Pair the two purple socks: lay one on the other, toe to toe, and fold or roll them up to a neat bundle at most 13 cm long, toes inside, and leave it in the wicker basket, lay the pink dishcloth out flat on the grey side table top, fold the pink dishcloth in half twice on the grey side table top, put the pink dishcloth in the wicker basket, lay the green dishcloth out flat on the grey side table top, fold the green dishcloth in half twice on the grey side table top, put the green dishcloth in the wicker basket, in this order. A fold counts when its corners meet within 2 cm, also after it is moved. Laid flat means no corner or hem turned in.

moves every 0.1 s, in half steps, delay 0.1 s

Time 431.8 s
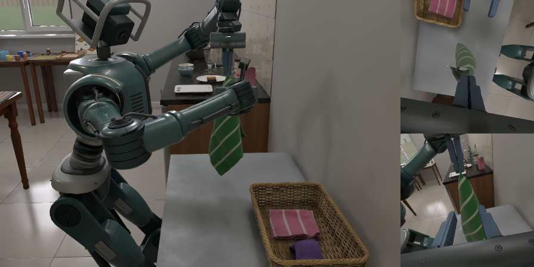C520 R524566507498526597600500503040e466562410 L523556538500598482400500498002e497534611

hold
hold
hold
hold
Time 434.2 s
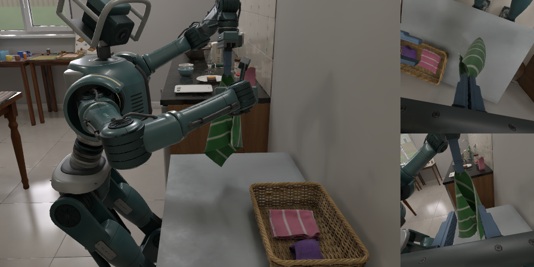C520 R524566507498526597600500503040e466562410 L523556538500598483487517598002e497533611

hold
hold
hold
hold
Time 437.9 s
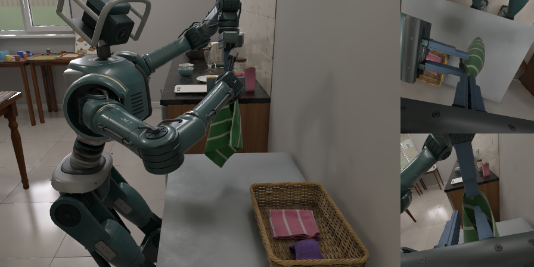C520 R518564537497521598600500503026e482570421 L523556538500599483489517598002e497533611

hold
hold
hold
R499502498500500500481
hold
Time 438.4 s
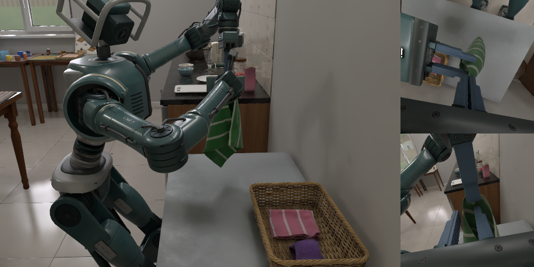C520 R518563538497521598600500503026e483570421 L523556538500599483489517598002e497533611

R500502500
R503504501 L500500500500496500500
R504516503496500500500 L500500500497482504500
R506532504488500499500 L500500500494464507500
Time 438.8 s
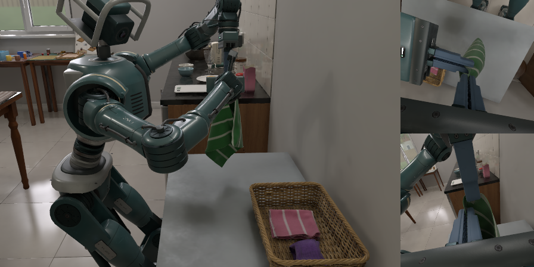C520 R519564538497521598600500503003e483570422 L523556538500598483486517598002e497533611

R507542501487500500500 L500500500492452511500e492496517
R508548498487500500500 L500500500490446511500
R508550494488502499500 L500500500491442513500
R507550490489502501500e496498497 L500500500492442515500
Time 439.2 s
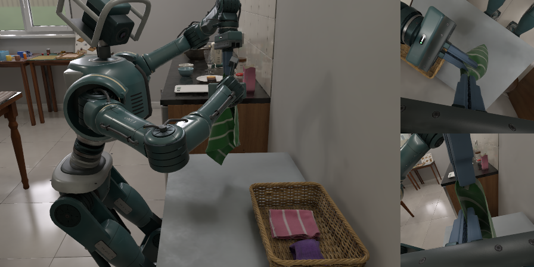C520 R520574538497530595600500503003e484571422 L523556538500597476452521585002e495533615

R507550486489500501500 L500500500490442516500
R507546486491500500500 L500500500490444516500e491494519
R506550484491500500500 L500500500489448519500
R506550484491500500500 L500500500488452517500
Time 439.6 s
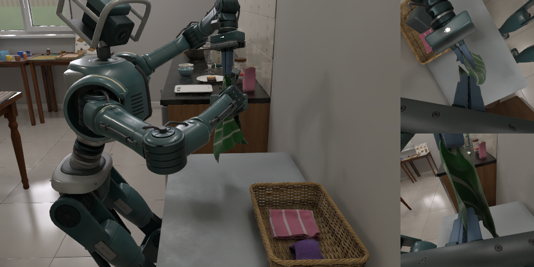C520 R521584536498537593600500502003e483572421 L523556538501595469419519555002e494533619

R507554481489500501500 L500500500488456517500
R507552481491500500500 L500500500488458517500
R505552482491500500500 L500500500486458518500
R505550482491500500500 L500500500486460518500e491500522
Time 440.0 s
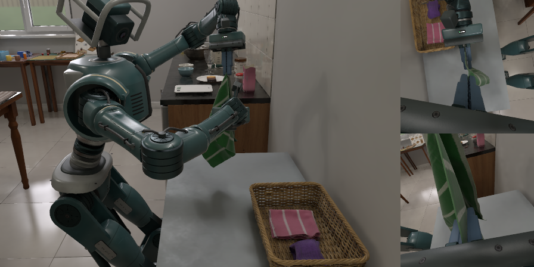C520 R523596532498543590600500503003e481575420 L523556538501592460404511524002e493534624

R505546482491500500500 L500498500489464519500
R504538485493500499500 L500498500492470515500
R502522490496500500500 L500500500495482509500
hold
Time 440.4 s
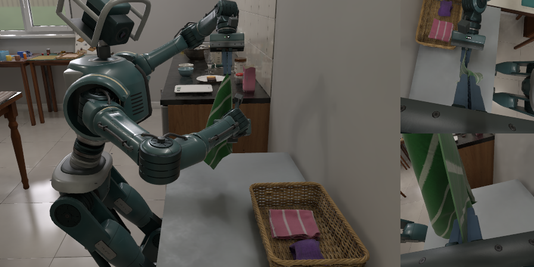C520 R523605528498548588600500503003e480576420 L523556538501588453400500499002e491534627

R500500500
L500500500500500500500
hold
hold
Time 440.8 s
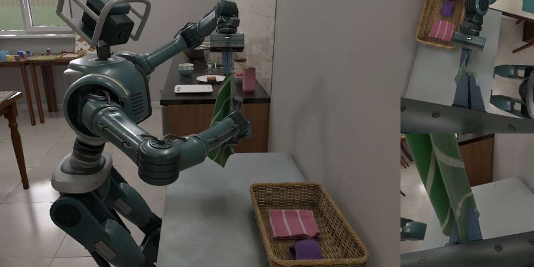C520 R523605528498548588600500503003e480576420 L523556538501588453400500498002e491534627

hold
hold
hold
hold
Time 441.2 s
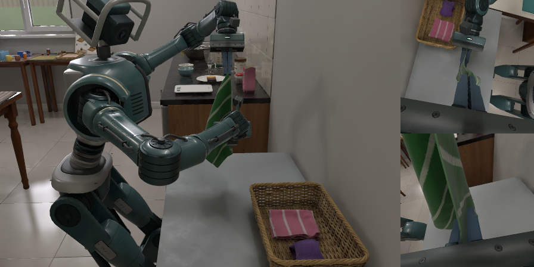C520 R523605528498548588600500503003e480576420 L523556538501588453400500498002e491534627

hold
hold
hold
hold
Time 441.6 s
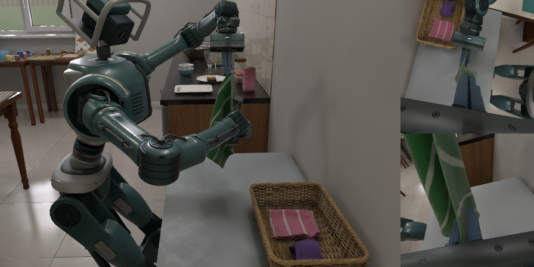C520 R523605528498548588600500503003e480576420 L523556538501588453400500498002e491534627

hold
hold
hold
hold
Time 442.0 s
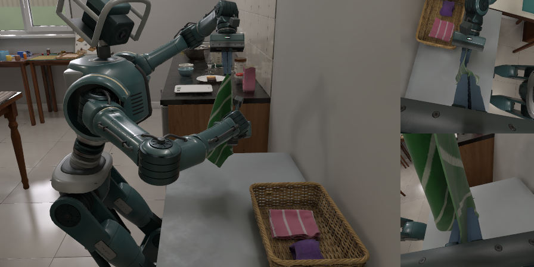C520 R523605528498548588600500503003e480576420 L523556538501588453400500498002e491534627

hold
hold
hold
hold
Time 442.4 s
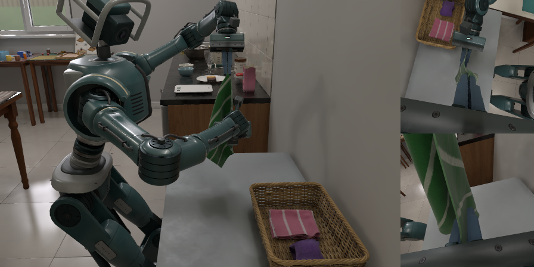C520 R523605528498548588600500503003e480576420 L523556538501588453400500498002e491534627

hold
hold
hold
hold
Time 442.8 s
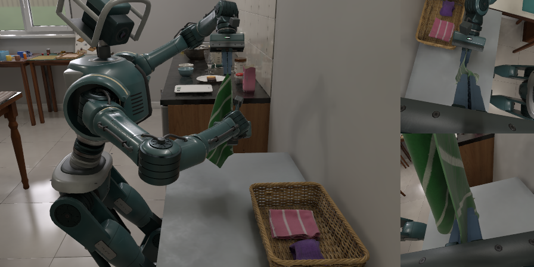C520 R523605528498548588600500503003e480576420 L523556538501588453400500498002e491534627

hold
hold
hold
hold
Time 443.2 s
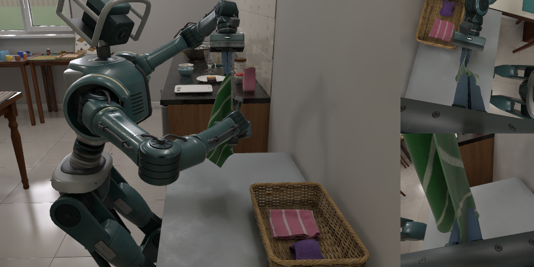C520 R523605528498548588600500503003e480576420 L523556538501588453400500498002e491534627

hold
hold
hold
hold
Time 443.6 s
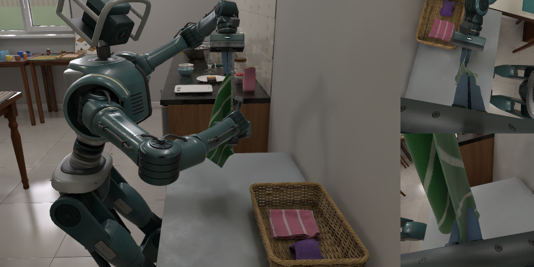C520 R523605528498548588600500503003e480576420 L523556538501588453400500498002e491534627

hold
hold
hold
hold
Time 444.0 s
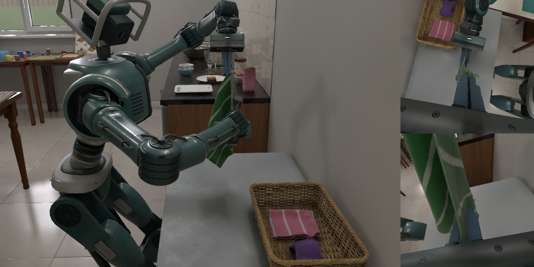C520 R523605528498548588600500503003e480576420 L523556538501588453400500498002e491534627

hold
hold
hold
hold
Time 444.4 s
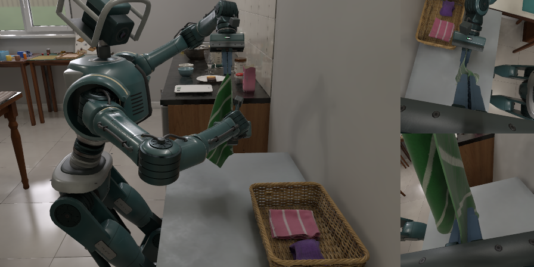C520 R523605528498548588600500503003e480576420 L523556538501588453400500498002e491534627

hold
hold
hold
hold
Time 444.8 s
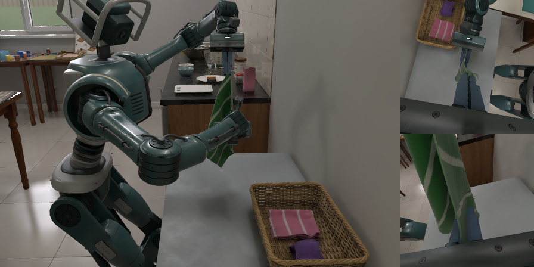C520 R523605528498548588600500503003e480576420 L523556538501588453400500498002e491534627

hold
R501498488
R500496476e484490485
R501496469
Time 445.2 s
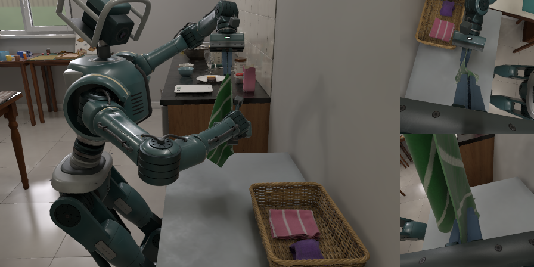C520 R524605526498548588600500503003e479576418 L523556538501588453400500498002e491534627

R501496469
R502496471
R501496473
R499498483
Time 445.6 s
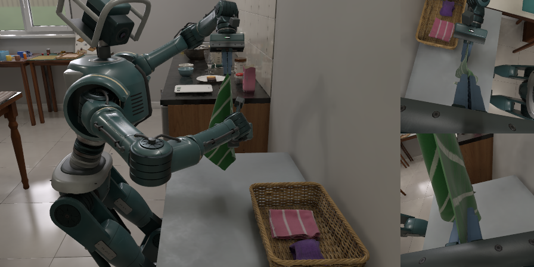C520 R524604520498548588600500503003e475575415 L523556538501588453400500498002e491534627

hold
hold
hold
hold
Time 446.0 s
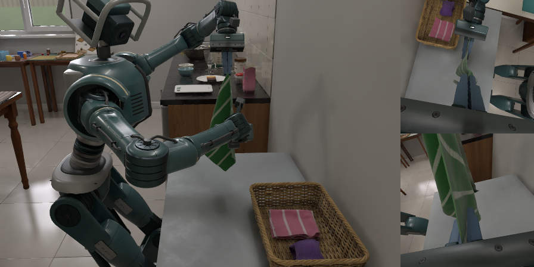C520 R523604518498548588600500503003e474575415 L523556538501588453400500498002e491534627

hold
hold
hold
hold
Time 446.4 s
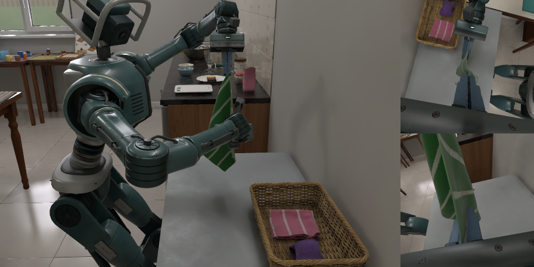C520 R523604519498548588600500503003e474575415 L523556538501588453400500498002e491534627

hold
hold
hold
hold
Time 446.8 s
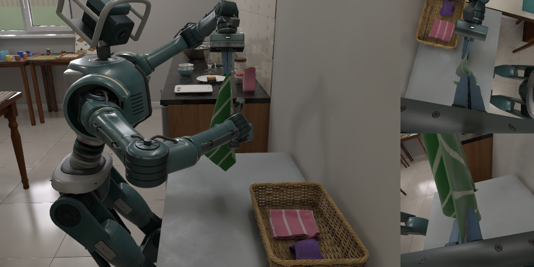C520 R523604519498548588600500503003e474575415 L523556538501588453400500498002e491534627

hold
hold
hold
hold
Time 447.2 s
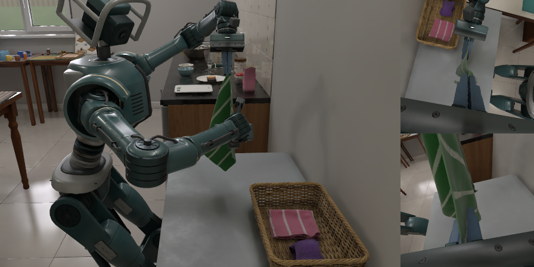C520 R523604519498548588600500503003e474575415 L523556538501588453400500498002e491534627

hold
hold
hold
R501506506500500500508
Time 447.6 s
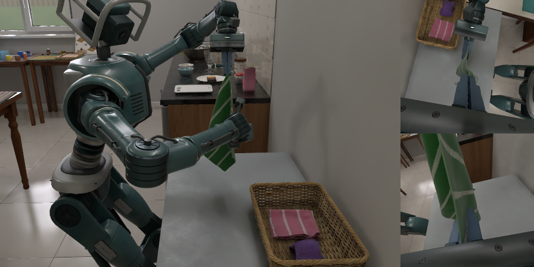C520 R523604519498548588600500503003e474575415 L523556538501588453400500498002e491534627

R501510513
R501512515
R500512513
R500512513
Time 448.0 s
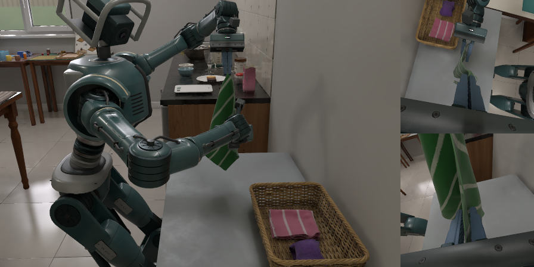C520 R524605521498548588600500503011e476576416 L523556538501588453400500498002e491534627

R500510513
hold
R499502503
hold
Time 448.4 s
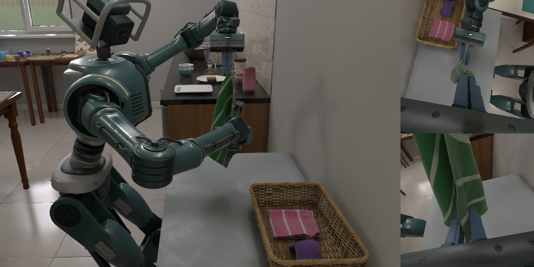C520 R524607523498548588600500503011e477577417 L523556538501588453400500498002e491534627

hold
hold
hold
hold
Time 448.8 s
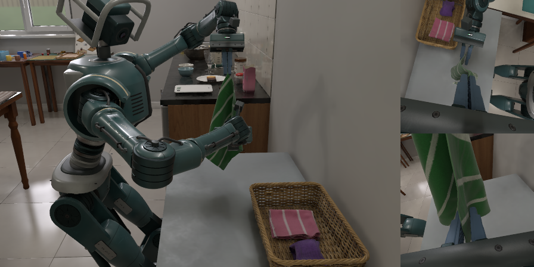C520 R523607523498548588600500503011e477577417 L523556538501588453400500498002e491534627

hold
hold
hold
hold
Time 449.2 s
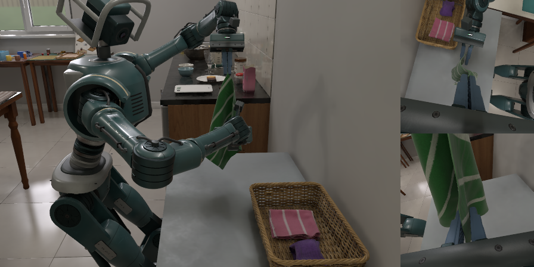C520 R523607523498548588600500503011e477577417 L523556538501588453400500498002e491534627

hold
hold
hold
hold
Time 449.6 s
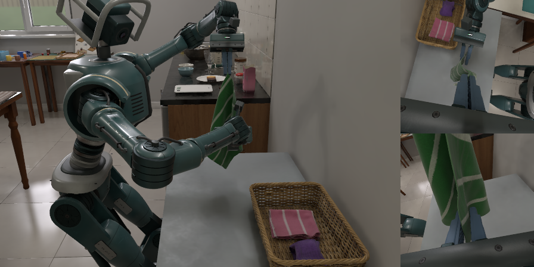C520 R523607523498548588600500503011e477577417 L523556538501588453400500498002e491534627

hold
hold
hold
hold
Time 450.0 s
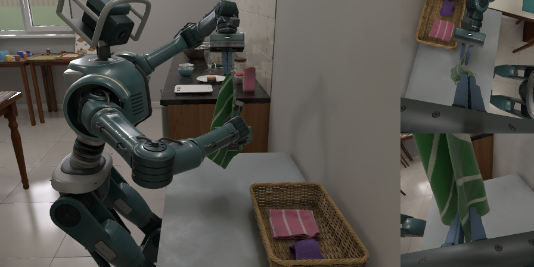C520 R523607523498548588600500503011e477577417 L523556538501588453400500498002e491534627

hold
hold
hold
hold
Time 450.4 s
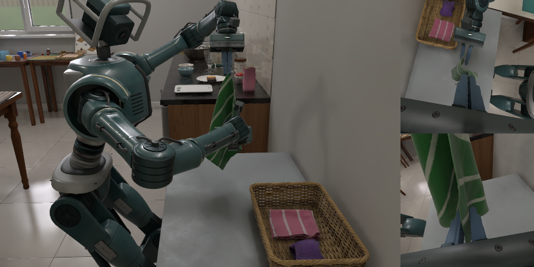C520 R523607523498548588600500503011e477577417 L523556538501588453400500498002e491534627

hold
hold
hold
hold
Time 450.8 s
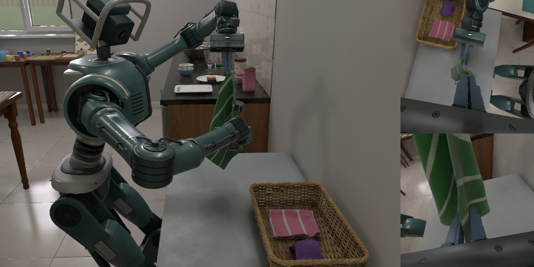C520 R523607523498548588600500503011e477577417 L523556538501588453400500498002e491534627

hold
hold
hold
hold
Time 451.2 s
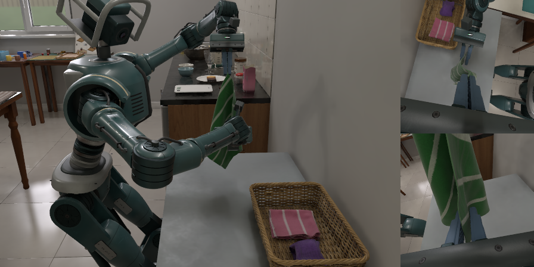C520 R523607523498548588600500503011e477577417 L523556538501588453400500498002e491534627

hold
hold
R500498491
R501496479
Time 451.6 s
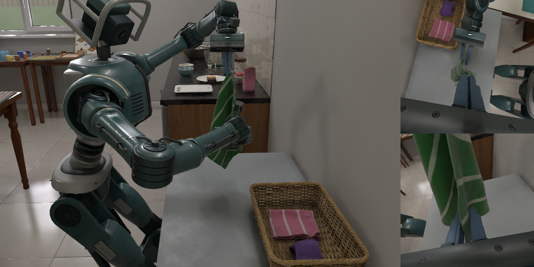C520 R523607523497548588600500503011e477577417 L523556538501588453400500498002e491534627

R501494473
R501492473
R500494476
R501494478
